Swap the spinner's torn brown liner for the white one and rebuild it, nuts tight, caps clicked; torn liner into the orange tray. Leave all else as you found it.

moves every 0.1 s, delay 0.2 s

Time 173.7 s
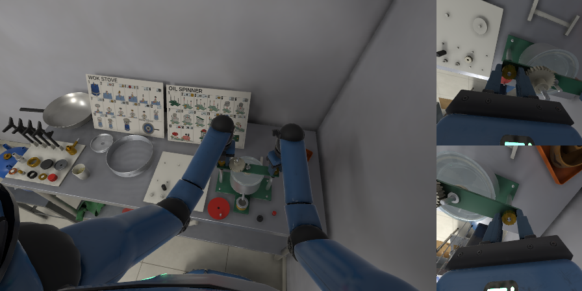C554 R560692356500600500593500537036e558643277 L506692366500600500600500494037e471642295

R499500500500470500500 L500499499500469500500
R499499500500452500500 L500500499500452500500
R500499500500446500500 L500500500500446500500
R500500500500445500500 L500500500500445500500
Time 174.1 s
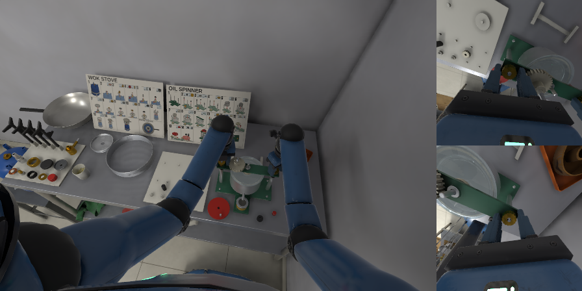C554 R559693356500600500583500555036e558643277 L506692366500600500599500515036e471642294

R500500499500446500500 L500499500500446500500
R500500499500445500500 L500499500500446500500
R500499500500445500500 L500500500500445500500
R500499500500445500500 L500500500500445500500
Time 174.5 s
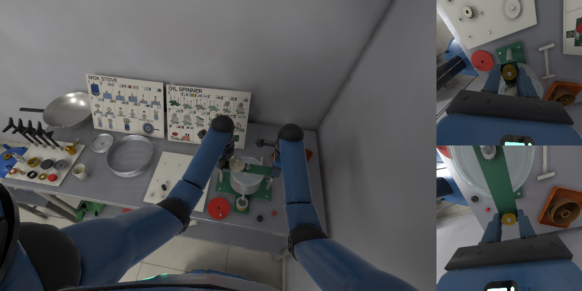C554 R559693356500600500515500599036e558643277 L506692366500600500555500584036e471642294

R500500500500445500500 L500499500500445500500
R500500500500446500500 L500499499500445500500
R500500499500446500500 L500500499500445500500
R500500499500446500500 L500500500500446500500
